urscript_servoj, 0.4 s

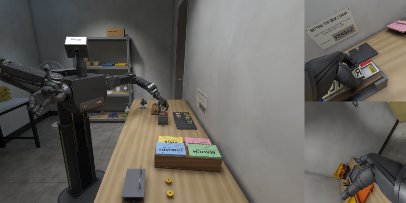R joints 20 128 -9 142 -138 76 35, 437 -429 408, 99 -15 2, -13 -92 -38, 81, tips 13 -10 103, 18 89 104, 3 90 105, -11 90 102, -24 88 86. L joints 96 101 -106 123 56 -50 72, 433 426 107, 16 -26 -95, -85 -52 0, 29, tips 14 -18 105, 20 -59 105, 5 -60 105, -8 -35 52, -18 -34 47. Torso joints 686. Base. Camera 1014 -708 566, -49 82 -29, 86 52 0
servoj([0.3464, 2.2294, -0.1633, 2.4763, -2.4044, 1.3342, 0.6133]) # right
rq_move(0) # right
set_thumb([0.013, -0.010, 0.103]) # right
set_index([0.018, 0.089, 0.104]) # right
set_middle([0.003, 0.090, 0.105]) # right
set_ring([-0.011, 0.090, 0.102]) # right
set_little([-0.024, 0.088, 0.086]) # right
servoj([1.6675, 1.7655, -1.8456, 2.1550, 0.9822, -0.8658, 1.2602]) # left
rq_move(163) # left
set_thumb([0.014, -0.018, 0.105]) # left
set_index([0.020, -0.059, 0.105]) # left
set_middle([0.005, -0.060, 0.105]) # left
set_ring([-0.008, -0.035, 0.052]) # left
set_little([-0.018, -0.034, 0.047]) # left
set_torso([0.686])
set_base([0.000, 0.000, 0.0000])

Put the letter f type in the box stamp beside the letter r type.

servoj([1.6917, 1.7739, -1.7795, 2.1668, 1.0531, -0.9337, 1.2077]) # left
rq_move(153) # left
set_thumb([0.014, -0.016, 0.105]) # left
set_index([0.020, -0.061, 0.105]) # left
set_middle([0.005, -0.062, 0.105]) # left
set_ring([-0.008, -0.034, 0.054]) # left
set_little([-0.018, -0.033, 0.049]) # left
set_base([0.000, 0.000, -0.0002])
